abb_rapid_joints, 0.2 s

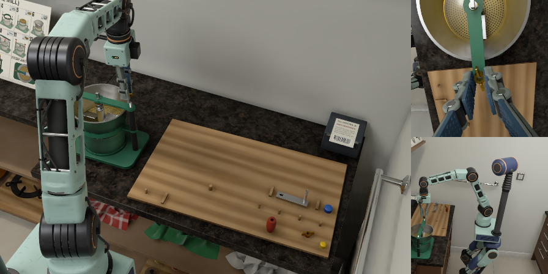R joints -26 23 -13 85 5 72 -91, 524 140 1074, 0 -1 -100, 97 22 0, 15. Torso joints 337. Base. Camera -432 -477 2013, 66 25 -71, 38 -92 2
MoveAbsJ [-25.6,23.1,-12.8,85.5,4.6,72.0,-90.6], vmax, fine, tool0;
g_MoveTo 15.0;
Set_torso [336.8];
Set_base [0.0,0.0,0.0];

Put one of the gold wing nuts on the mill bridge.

MoveAbsJ [-25.3,23.0,-12.9,85.9,4.6,71.7,-90.9], vmax, fine, tool0;
g_MoveTo 0.0;
Set_base [0.0,-0.1,0.0];
